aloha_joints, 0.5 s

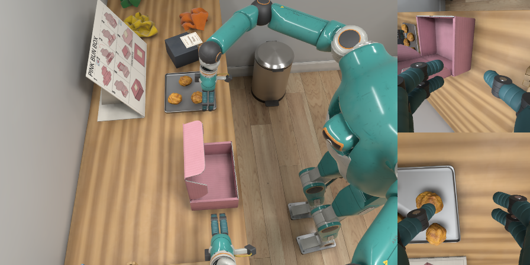R joints 84 68 -55 97 86 -94 -37, 528 -269 102, 8 -1 -100, 10 99 0, 71, tips 0 -45 145, 12 44 146, -12 43 146. L joints 78 61 -38 62 118 -94 -75, 573 244 160, -7 -71 -70, 6 70 -71, 50, tips 0 34 146, 12 -33 147, -12 -33 147. Torso joints 448. Base. Camera 622 529 1115, -4 -54 -84, -99 15 -5
[1.358, 1.069, -0.659, 1.089, 2.060, -1.641, -1.309, 0.40, 0.000, 0.034, 0.146, 0.012, -0.033, 0.147, -0.012, -0.033, 0.147, 1.472, 1.191, -0.968, 1.698, 1.502, -1.642, -0.643, 0.56, 0.000, -0.045, 0.145, 0.012, 0.044, 0.146, -0.012, 0.043, 0.146, 0.448, 0.000, 0.000, 0.000]

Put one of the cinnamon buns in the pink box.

[1.358, 1.069, -0.659, 1.089, 2.060, -1.641, -1.308, 0.40, 0.000, 0.034, 0.146, 0.012, -0.033, 0.147, -0.012, -0.033, 0.147, 1.419, 1.240, -0.961, 1.496, 1.540, -1.651, -0.892, 0.57, 0.000, -0.045, 0.145, 0.012, 0.044, 0.146, -0.012, 0.044, 0.146, 0.448, 0.000, 0.000, 0.000]
